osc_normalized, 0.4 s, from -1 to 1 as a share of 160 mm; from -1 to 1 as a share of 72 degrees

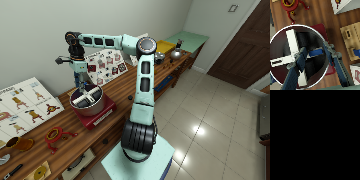R 517 31 243, -1 38 -93, 100 0 -1, 49. Base. Camera -27 78 673, 45 -48 -75, -73 -68 0

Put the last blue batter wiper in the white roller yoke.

[0.000, 0.000, 0.065, 0.000, 0.000, 0.000, 0.28, 0.000, 0.000, 0.000]
